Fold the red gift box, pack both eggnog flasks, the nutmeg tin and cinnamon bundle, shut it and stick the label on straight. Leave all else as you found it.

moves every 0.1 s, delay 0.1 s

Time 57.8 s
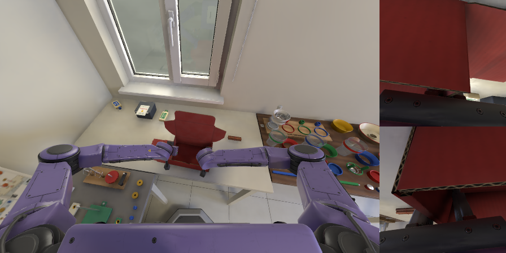C552 R530675336520583551403511521034e597602294 L476678347512584553402500522007e398597291 E500552

R503500501
R502500501499501498490 L500503500
R502500501499500498490
R501501501499500498490
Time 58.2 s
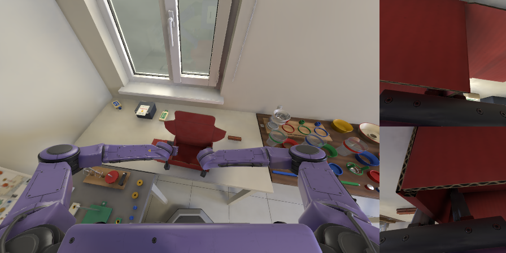C552 R531675335520583552403510521030e598601293 L476678347512584553402500522007e398597291 E500552

R501502501499501498490
R500502501499501497490
R500502501499501497490
R499501501499501497490
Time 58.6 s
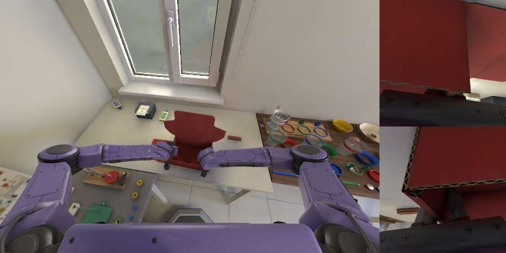C552 R531675336519583552403509521023e598601293 L475678347512584553402500522007e398597291 E500552

R499501501499501497490
R499501502500501499490
R499501502501501505490
R498501502502501509491
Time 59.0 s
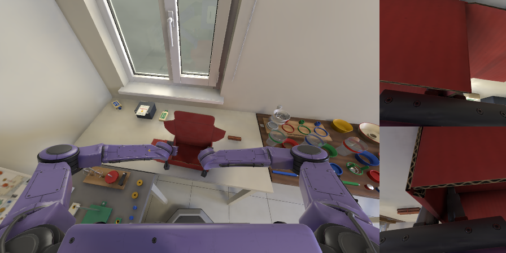C552 R531675336519584552403509521018e599601293 L475678348512584553402500522007e397597291 E500552

R498500501502501508492
R499500501501500505493
R500500500500500501493
R500500500500500500493
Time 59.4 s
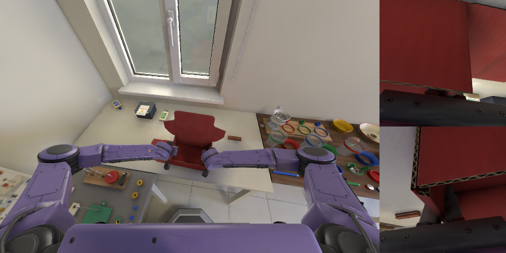C552 R531675336511584553402500521013e602600291 L475678347512584553402500522007e398597291 E500552

hold
R500500501500500500507
R500503501
R500507501
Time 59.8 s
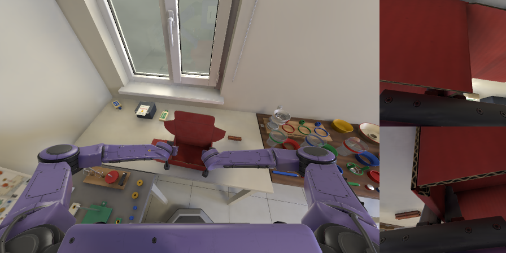C552 R531675335511584553402500521013e602600291 L476678347512584553402500522007e398597291 E500552

R500511501e498507498
R500514500
R500514500500500500507
hold
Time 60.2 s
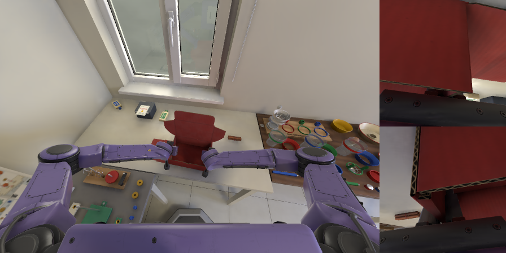C552 R531676336511584553402500521014e602601291 L476679348512584553402500522007e398597292 E500552

hold
hold
L500501501
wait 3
L500501501
hold
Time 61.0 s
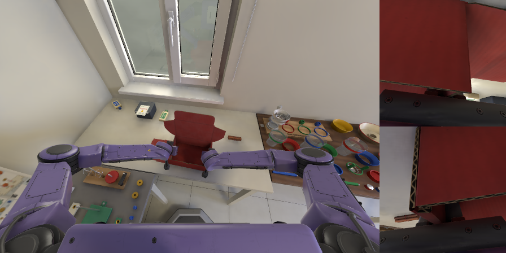C552 R531677336511584553402500521014e602602291 L475678348512584553402500522007e398597291 E500552

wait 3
R500503501500500500490 L500501501500500500523
R500500501 L500497500499500500500
R500499501 L499481497496500499500
L497461494493500499500
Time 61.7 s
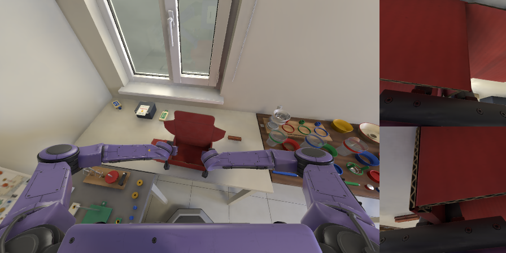C552 R531677335511584553402500521014e602602290 L475678347512584553402500522030e398597291 E500552

L493445493490501498500
L488442492487501497500e479466492
L476456496484502494500e475473484
L465473501481502491500e473481478
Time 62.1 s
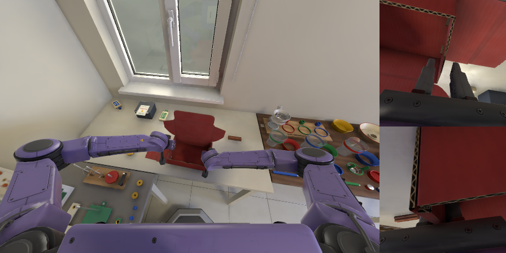C552 R531677336511584553402500521013e602601290 L473662345514589543403505522030e393588290 E500552

R500500500 L456490506479503489500e474487476
L451498508479504487470e478493477
L447501510480504487500e482498479
L445503511482503488500e487503483
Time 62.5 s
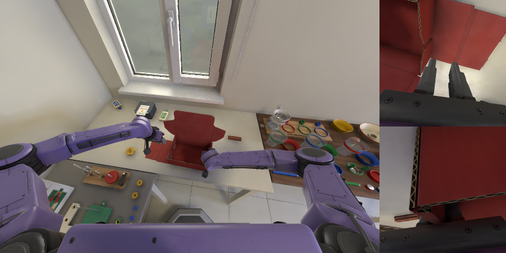C552 R531677335511584553402500521013e602601290 L459658346526594521405521522010e385583283 E500552

R501500500501500503500 L441506512487502492500
R501500500501500506500 L439509512492501497500
R501500499502500508500 L442518511
R501499499502500509500 L451526509499500502500
